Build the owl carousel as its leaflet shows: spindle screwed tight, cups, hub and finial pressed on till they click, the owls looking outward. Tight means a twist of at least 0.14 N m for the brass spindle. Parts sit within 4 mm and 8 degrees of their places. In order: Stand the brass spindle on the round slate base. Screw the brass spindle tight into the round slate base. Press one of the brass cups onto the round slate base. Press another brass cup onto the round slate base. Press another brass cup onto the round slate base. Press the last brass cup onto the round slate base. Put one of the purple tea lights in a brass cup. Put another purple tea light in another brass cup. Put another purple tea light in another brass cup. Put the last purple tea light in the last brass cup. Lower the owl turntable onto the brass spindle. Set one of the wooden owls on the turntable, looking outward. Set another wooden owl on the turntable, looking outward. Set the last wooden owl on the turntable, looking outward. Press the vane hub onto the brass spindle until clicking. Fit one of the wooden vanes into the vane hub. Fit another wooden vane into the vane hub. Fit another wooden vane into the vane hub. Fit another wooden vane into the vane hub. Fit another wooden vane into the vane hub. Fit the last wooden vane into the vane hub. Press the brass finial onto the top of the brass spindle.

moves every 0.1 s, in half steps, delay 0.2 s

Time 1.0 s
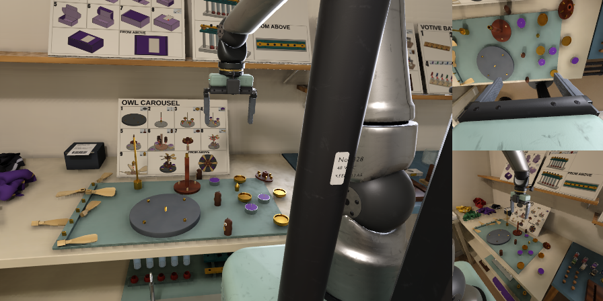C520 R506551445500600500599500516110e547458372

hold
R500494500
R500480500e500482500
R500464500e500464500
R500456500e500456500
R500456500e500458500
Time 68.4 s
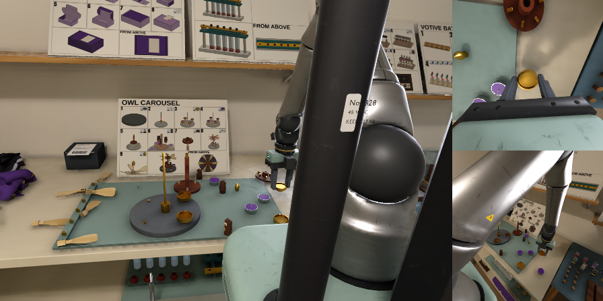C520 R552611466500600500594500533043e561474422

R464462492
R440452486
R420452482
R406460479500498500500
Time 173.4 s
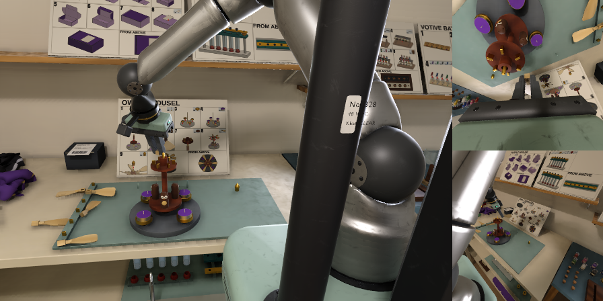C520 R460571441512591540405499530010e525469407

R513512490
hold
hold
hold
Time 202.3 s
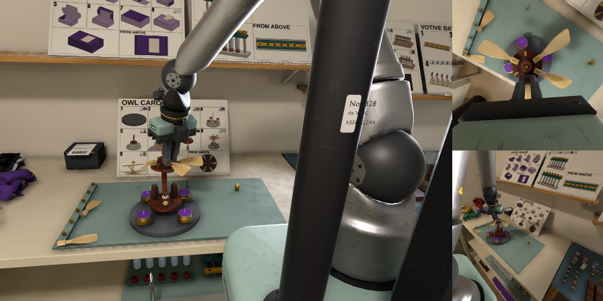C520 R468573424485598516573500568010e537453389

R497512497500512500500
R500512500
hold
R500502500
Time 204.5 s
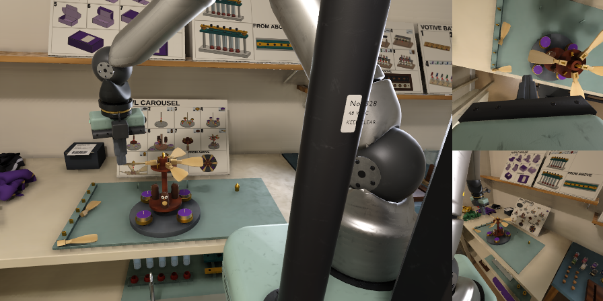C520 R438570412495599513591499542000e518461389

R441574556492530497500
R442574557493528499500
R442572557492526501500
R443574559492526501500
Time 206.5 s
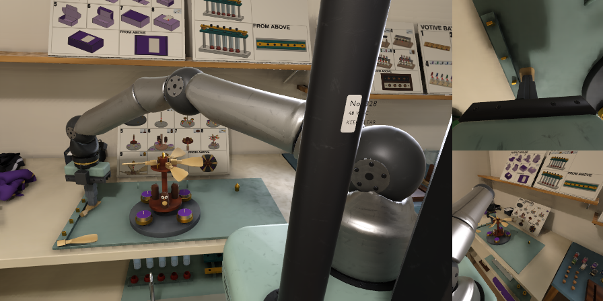C520 R406616438500600500600500497000e483523405

R524504501
R530504500
R530504500e519474518
R531502502
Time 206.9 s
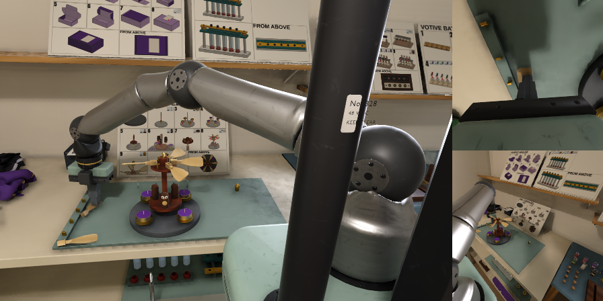C520 R409616438499600500600501497000e485520406

R529502501
R517502499
hold
hold
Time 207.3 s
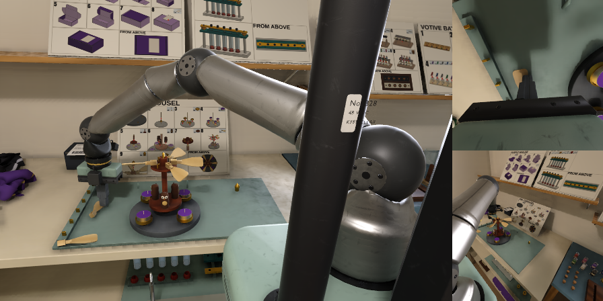C520 R415616438499600500600501497000e489513409

hold
hold
R499480498501500497500
R495458489501496493500
R486448458499488483500
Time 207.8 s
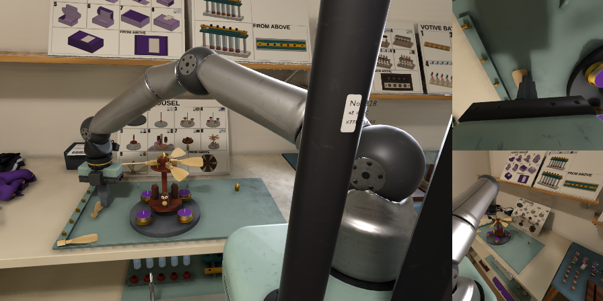C520 R416616438500600500600500497000e489513409

R478458433500480474523
R479484440501484478500
R488508462501490487500
R496512484
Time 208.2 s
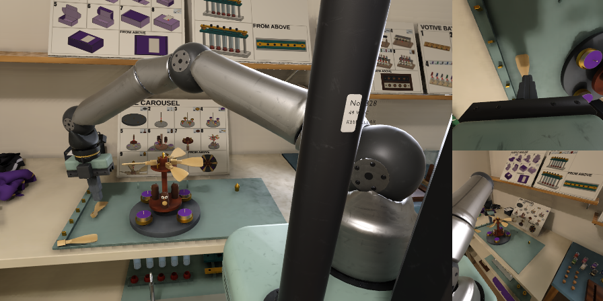C520 R413607430511599500599489506006e484511402

R498504494
hold
hold
hold
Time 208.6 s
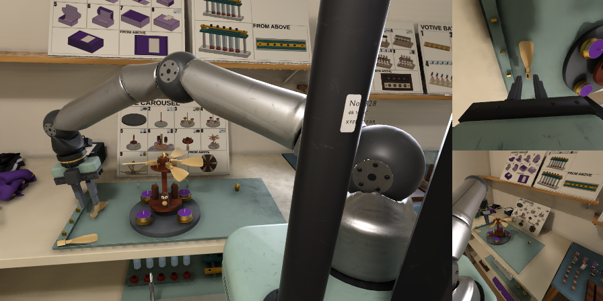C520 R412608425517598501598483510023e481515398

hold
R503516501500502500500
R504534500
R507540501
R507534501
R504522500
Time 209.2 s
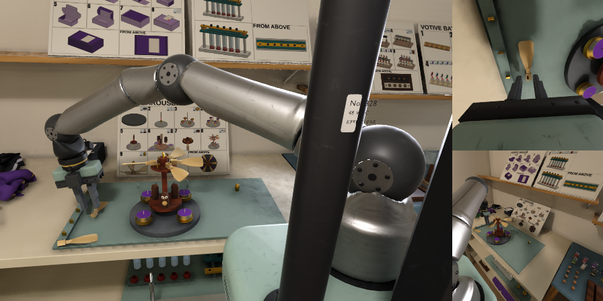C520 R412612425517599501598483509023e480517399

hold
hold
R499500498500502500485
hold
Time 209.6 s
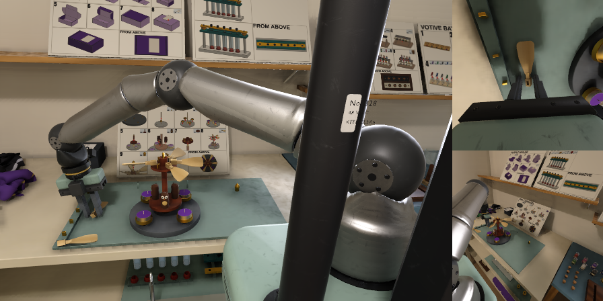C520 R413616425517599501598483509023e480519399

R500500500
hold
R498500501500500500497
hold
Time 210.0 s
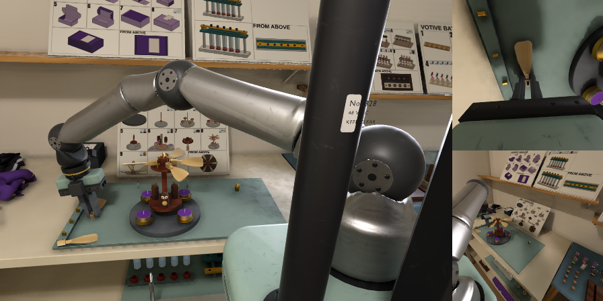C520 R413616425517599501598483509010e480519399

R500500500500500500497
R502500499500500500497
R500500500500500500497
R500496500500500500497
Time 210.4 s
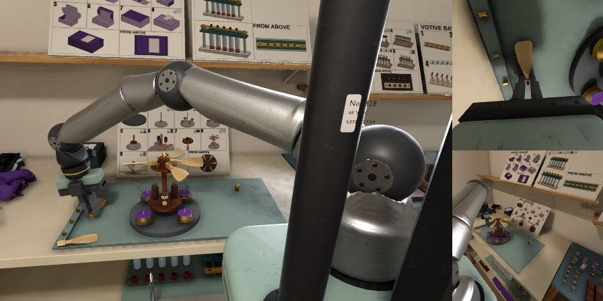C520 R413616425517599501598483509010e480519399

R500476500
R500460500
R500470500
hold
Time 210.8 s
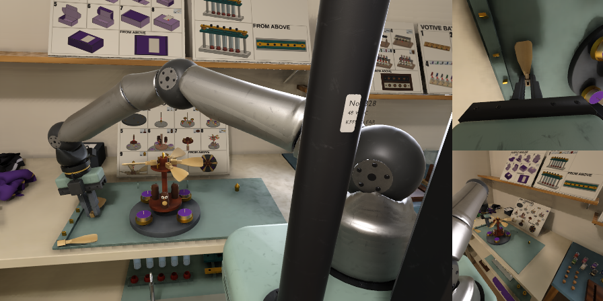C520 R413614425517598501598483509010e481517399

hold
R500500500
R503496501500498500500
R511480506500494500500
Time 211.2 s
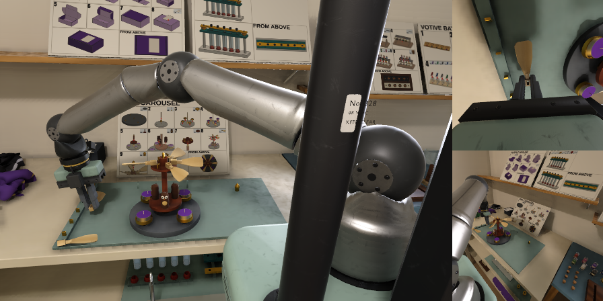C520 R413610425517599501598483509010e481515399

R525458513501490502500
R539434520500484504500
R551418524496478506500e562410528
R555410527496474506500e573410528
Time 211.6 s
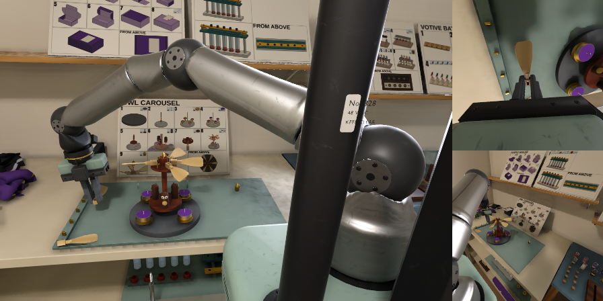C520 R417604427516599502598484514010e484509400

R555410527497470508500e573416519
R556412524495468509500
R562412524494468507500
R570418520493470505500
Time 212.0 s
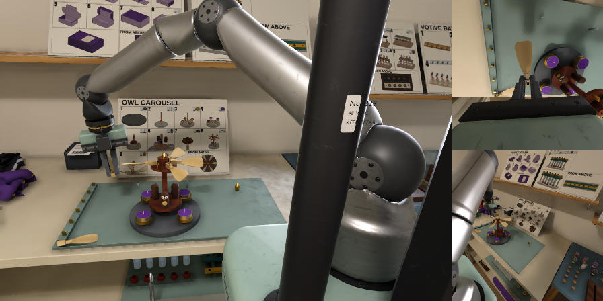C520 R429584432509600503593490535010e499489405

R578432515493470505500
R589458505493472505500
R594488495493478505500
R568516491494486502500
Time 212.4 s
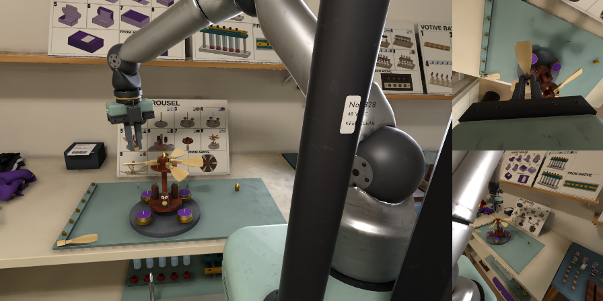C520 R445568436504600500582497556010e517473406

R539530494498492501500
R514524498
hold
R500502500499500498500
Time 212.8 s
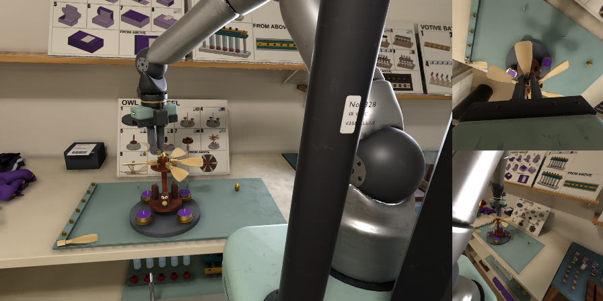C520 R458571435502600498576500564010e528466405

hold
hold
R500502500495500498500
R500506500491500495500
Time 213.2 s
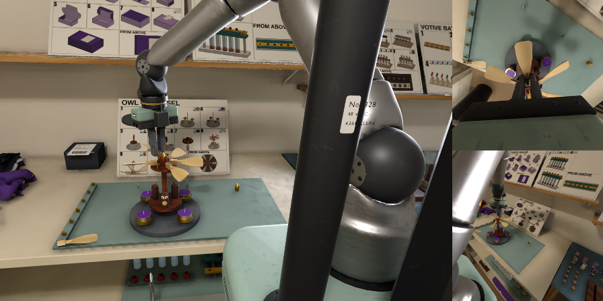C520 R458572435502600498576499565010e528467406

R500508500
R502508499
R500504500
hold
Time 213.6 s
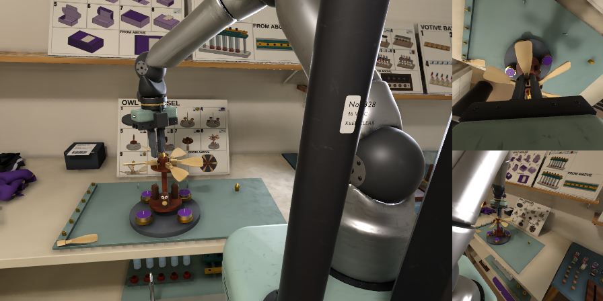C520 R458573434505600494576500565010e527469407

hold
R500500500
hold
R500504500500502500500
R503510501500506500500
R501512502
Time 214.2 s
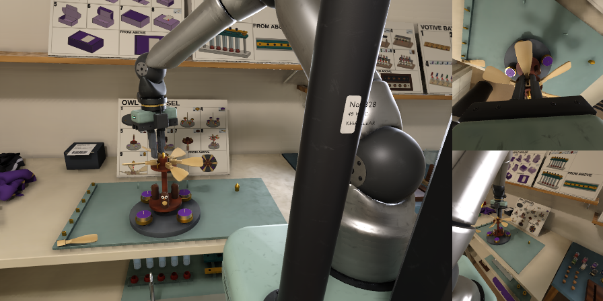C520 R458574435505600494576500565010e527469408

R500510500
hold
hold
hold
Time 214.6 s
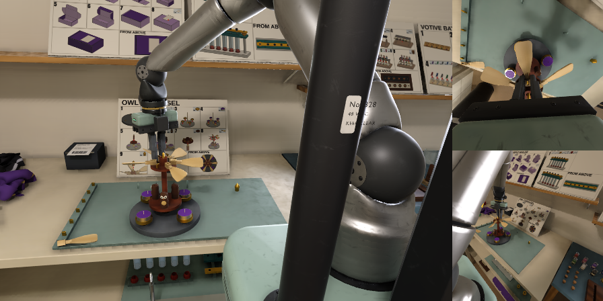C520 R458576435504600494578500562010e526470408

R500500500500500500507
hold
hold
hold
hold
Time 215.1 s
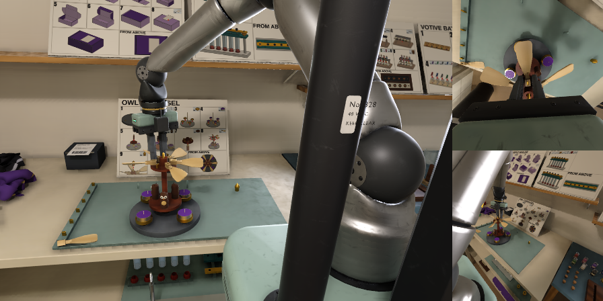C520 R458576435504600494578500562017e526470408

hold
R498480496500504500500
R493462488500510500500e508484488
R474462459501526502500
R454478433503546501482
R441498418503560501500
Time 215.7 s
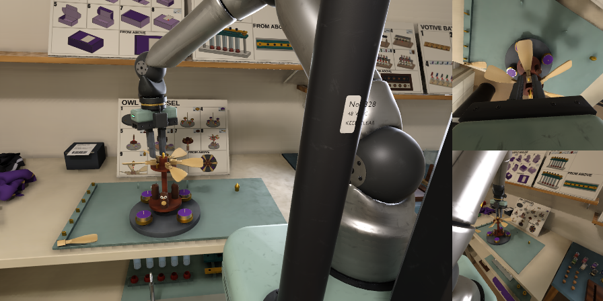C520 R458572434504600494580500560017e527468407

R438516420503568501500
R438536435503574501500
R437554444503578501500
R439568454504580498500
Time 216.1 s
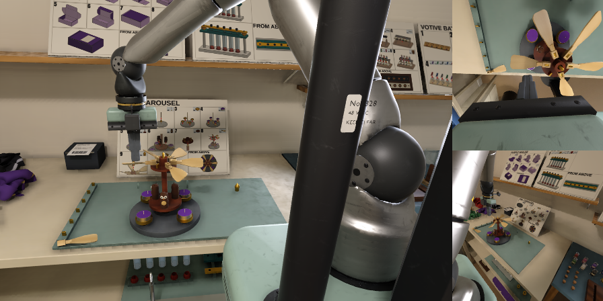C520 R446571417501600495598500521000e519465397

R440574460504580498500
R442578466504578500500e428548474
R446582471504574498500
R449582472502568499500
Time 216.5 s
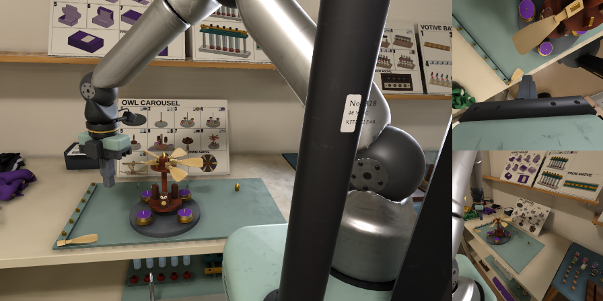C520 R432585407499600497592499461000e503472391

R451580473502558499500
R466568482502540499500
R481550491503522501500
R494526496501510502500
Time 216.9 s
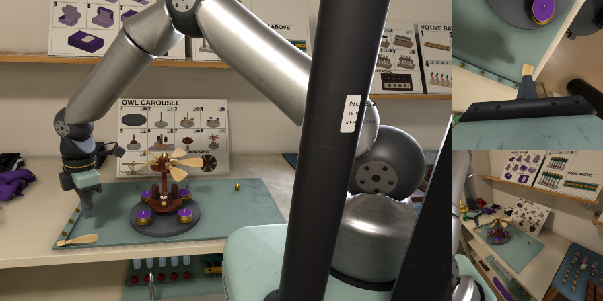C520 R421603400500600499561499421000e488485385

hold
hold
R500498500500500500500
hold
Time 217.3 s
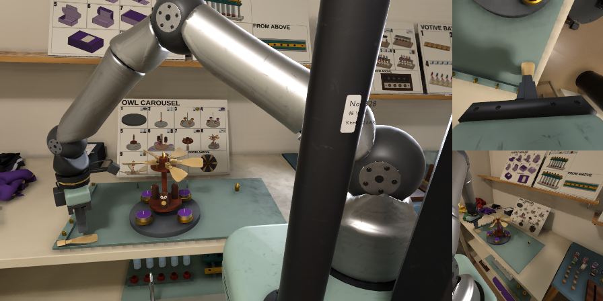C520 R418610399500600500552500415000e483490383

R500502500
R500510500
R500516500
R500520500
R502522499
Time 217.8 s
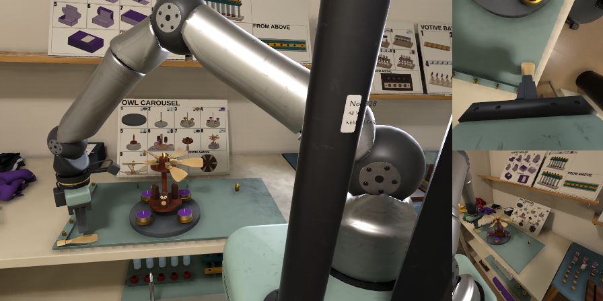C520 R418610399500600500552500415000e483491383

R502522499
R500520500
hold
hold
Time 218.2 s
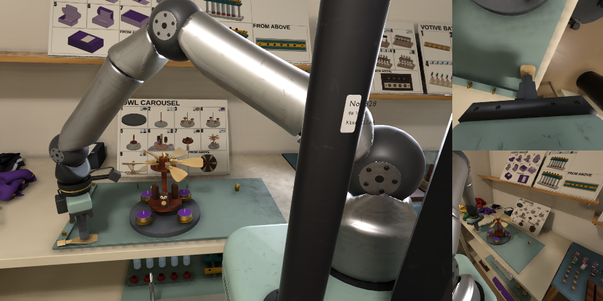C520 R418615399500600500552500415000e482494383

R510506504
R523506508
R533506512
R531506513
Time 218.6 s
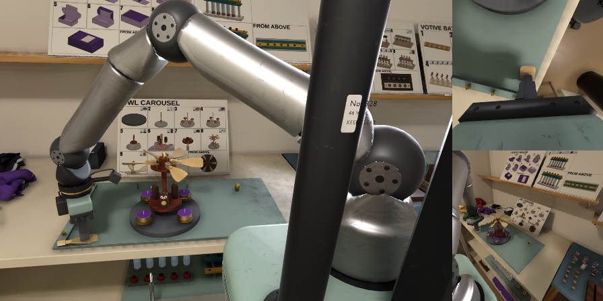C520 R419616399499600500552500415000e482494384

R528504514
R525504518
R519502520
R514502518
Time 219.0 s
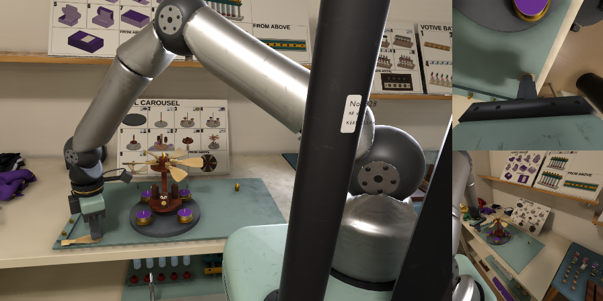C520 R425616401499600500552500415000e484491386

R507502510
hold
hold
R495482498499502498500
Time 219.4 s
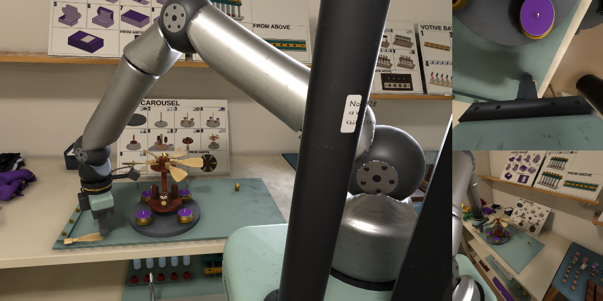C520 R428616405500600500552500415000e486490387

R482466493497508497500
R451466477490518496500e490516502
R426478464483528492520e475544502
R429490467483526492500
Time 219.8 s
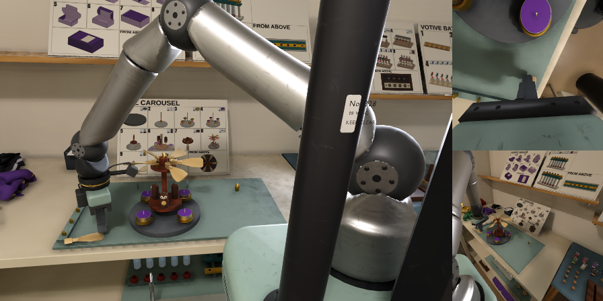C520 R426613404501600499550498413000e486489387

R448494474490516496500
R475498487496508500500
R492500497
R500500500500500500500
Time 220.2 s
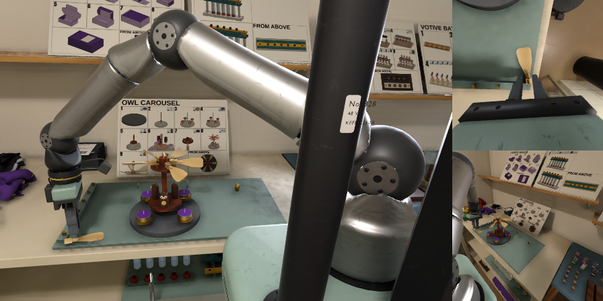C520 R412609398505599488534487407020e481498386

hold
hold
hold
R500514500
R501528497
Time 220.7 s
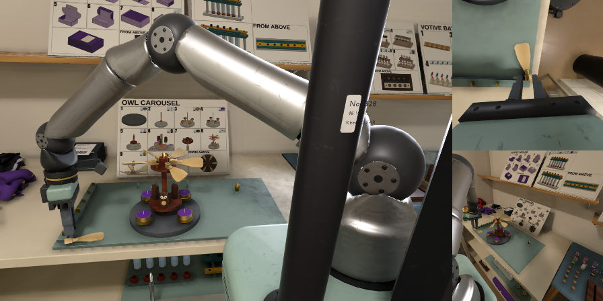C520 R412609397505599487533486407020e480499386

R500532496
R500528496
R501518497
hold
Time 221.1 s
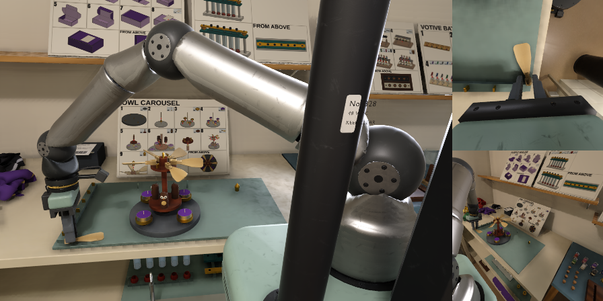C520 R412615396505599487533486407020e479502386

hold
hold
R500500500500500500488
hold
hold
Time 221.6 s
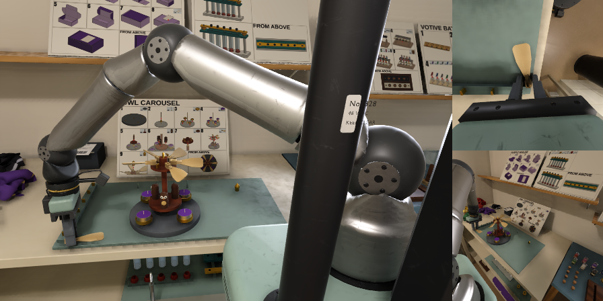C520 R412616396505599487533486407020e479503386

hold
R500500500500500500497
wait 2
R500478500
R500458500
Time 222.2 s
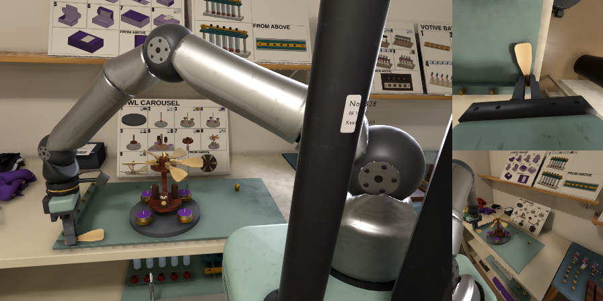C520 R412616396505599487533486407010e479503386

R500466500
hold
hold
hold
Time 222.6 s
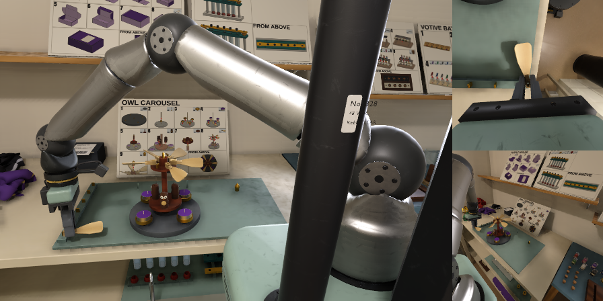C520 R412610396505599487533486407010e480499386

R515486509500476500500
R531472517501450502500
R540466522501432502500
R541466520503420501500
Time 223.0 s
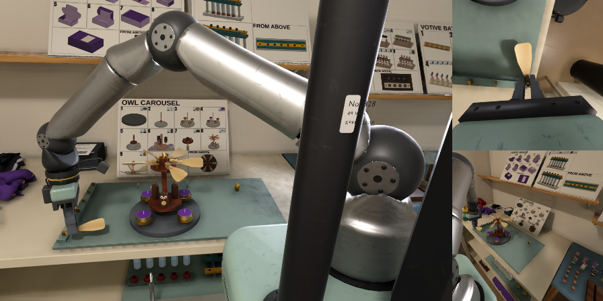C520 R414608397506599488545487412010e481498386

R540466522503414501500e534464523
R536466519501414502500
R535470520501414502500
R533472516501414502500
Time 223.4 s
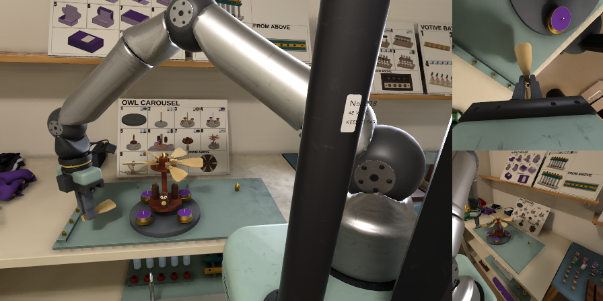C520 R423601402510599495588489454010e488490390

R531472517499416503500
R530472520499414503500
R529472518499414503500
R528472514498416501500e544480527
